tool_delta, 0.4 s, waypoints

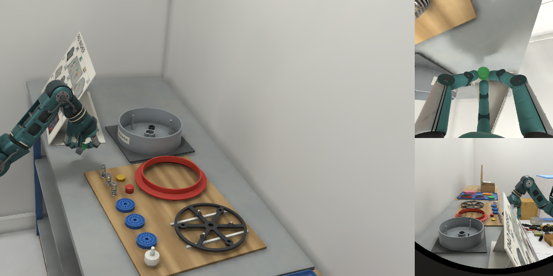R -291 871 1433, -7 85 53, -92 -26 30, 13, tips 0 -20 152, 16 9 152, -6 4 147. Base. Camera 945, 7 49 87, 99 -13 0

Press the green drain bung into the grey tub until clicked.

R518491534499500499487t500507497i491495495m500500500
